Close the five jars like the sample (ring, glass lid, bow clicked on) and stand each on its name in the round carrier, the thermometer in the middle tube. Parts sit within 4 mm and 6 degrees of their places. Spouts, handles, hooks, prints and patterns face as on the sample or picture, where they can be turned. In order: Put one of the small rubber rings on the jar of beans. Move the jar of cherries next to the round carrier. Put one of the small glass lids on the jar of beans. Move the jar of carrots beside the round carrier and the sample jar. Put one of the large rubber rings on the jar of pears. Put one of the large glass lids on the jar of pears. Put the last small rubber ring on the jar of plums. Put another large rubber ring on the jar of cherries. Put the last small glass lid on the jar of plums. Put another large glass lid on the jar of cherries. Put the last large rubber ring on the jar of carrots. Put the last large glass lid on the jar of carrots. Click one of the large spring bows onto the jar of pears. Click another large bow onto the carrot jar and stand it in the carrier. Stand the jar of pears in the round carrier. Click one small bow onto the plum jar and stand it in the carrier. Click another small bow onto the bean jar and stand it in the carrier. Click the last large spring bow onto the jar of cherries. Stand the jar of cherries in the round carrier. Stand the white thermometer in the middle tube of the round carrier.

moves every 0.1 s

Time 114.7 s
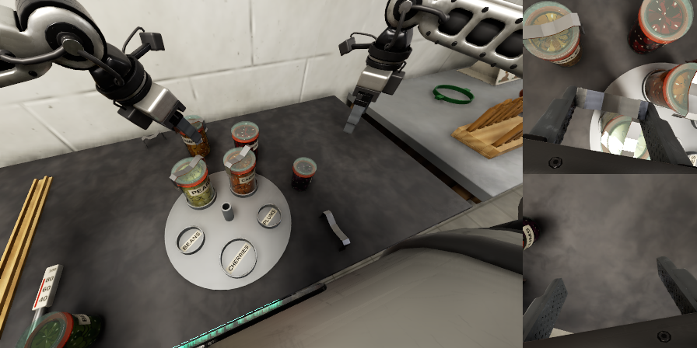C551 R563567350499600500558501581094e613525299 L463563332523591534582501443063e395516267 E480552

R546501515 L555500495500515499500
R537500513 L556500495500514500500
R526500509500500499500 L556500495500514500500
R513500505 L555501495500514500500
R504500501 L555503495500514499500
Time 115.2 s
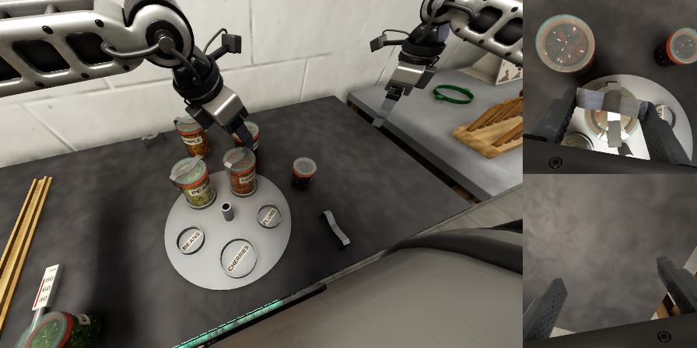C551 R580568355500600500558501581094e616525294 L490563330530592527566500425063e413516281 E480552

R500500500 L554508495500514499500
L553513495500513500500
L551518495500513500500
L548520495501513500500
L538517496501510499500
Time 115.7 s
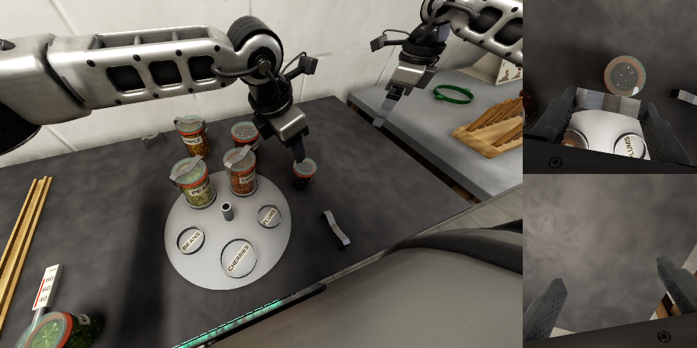C551 R581568355500600500558500581094e616525294 L521571326536592517542500409063e435521290 E480552

L527513497500507499500
L514507499
L505502500500501500500
hold
hold
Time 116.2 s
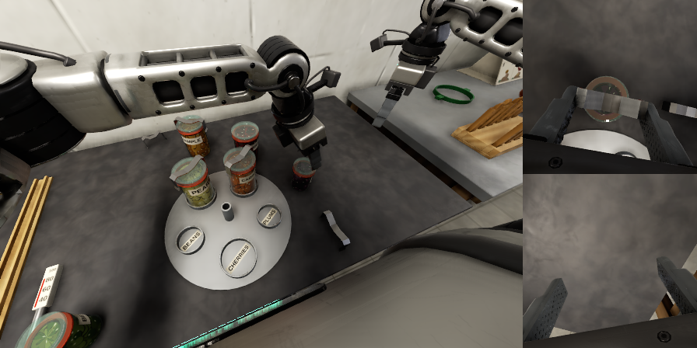C551 R581568355500600500558500581094e616525294 L529574326538591514536500407063e441523291 E480552

L499509500
L498518500
L499522500
L500520501
L501518500
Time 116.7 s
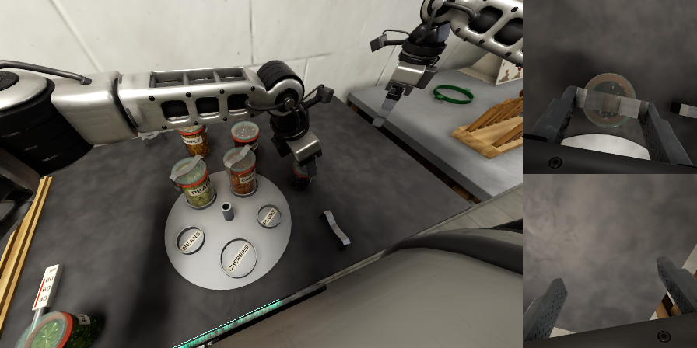C551 R581568355500600500558500581094e616525294 L529583326538591514536500407063e441528291 E480552

L500517500
L501515501
L501515501
L501516501
hold
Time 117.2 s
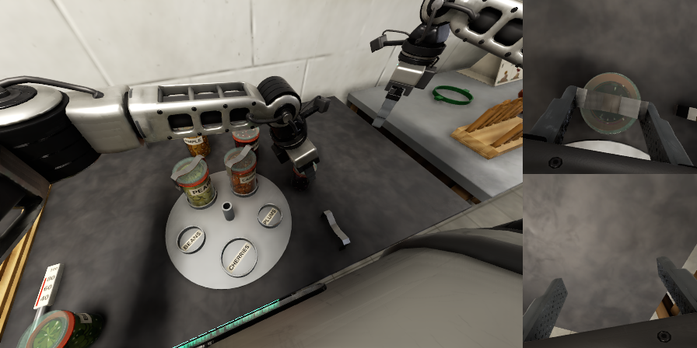C551 R581567356500600500558500581094e617525295 L529587327539591515536500407063e442530291 E480552

hold
hold
L500507500
L500499500
L499492499
